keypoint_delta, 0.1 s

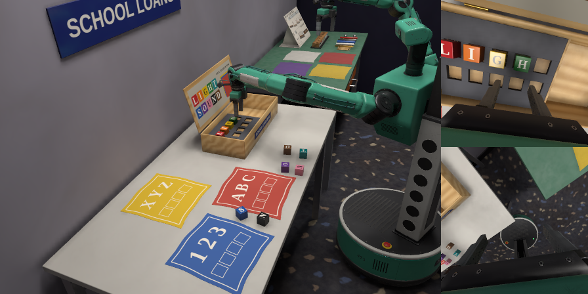R 538 529 2037, 0 100 0, 77 0 63, 110. L 37 816 1693, 0 100 0, 40 0 92, 54. Base. Camera 961, -4 52 86, 100 7 0

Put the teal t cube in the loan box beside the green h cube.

R500500499500500501500500501 L539497466498499502502499500 B500500500
